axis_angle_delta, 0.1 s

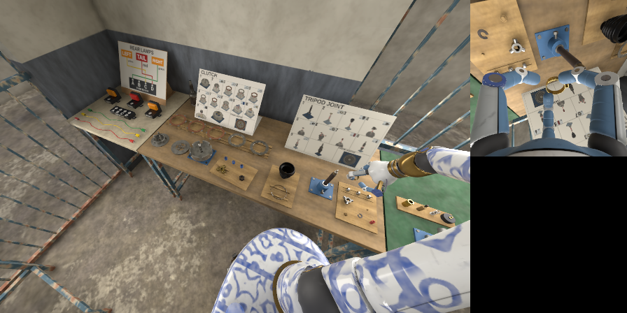R 515 -126 971, 18 29 -94, 61 72 33, 34, tips 0 -23 132, 23 12 132, -22 12 132. Base. Camera 7 182 1583, 54 25 -81, 42 -91 0

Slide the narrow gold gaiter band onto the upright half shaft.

position: 0.2 4.1 1.7; rotation: 0.28 -0.49 0.82 9.7; gripper: 3.2; thumb: 0.0 0.0 0.0; index: -0.1 0.0 0.0; middle: 0.1 0.0 0.0
base: 0.0 0.0 0.0
